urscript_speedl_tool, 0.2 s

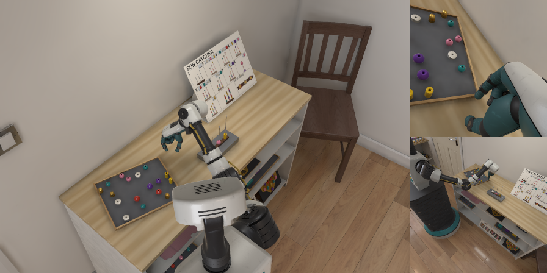R -138 1164 1054, -1 99 -14, -100 0 9, 17, tips 15 25 125, 15 69 126, 6 44 74, -10 41 66, -21 39 59. Base. Camera 2063, 0 72 70, 100 0 0

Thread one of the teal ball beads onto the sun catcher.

speedl(in_tool([0.063, 0.194, 0.094, 0.00, 0.00, 0.00]), a=5)
rq_move(212)
set_thumb([0.000, 0.000, 0.000])
set_index([0.000, 0.000, 0.000])
set_middle([0.000, 0.000, 0.000])
set_ring([0.000, 0.000, 0.000])
set_little([0.000, 0.000, 0.000])
set_base([0.000, 0.000, 0.00])
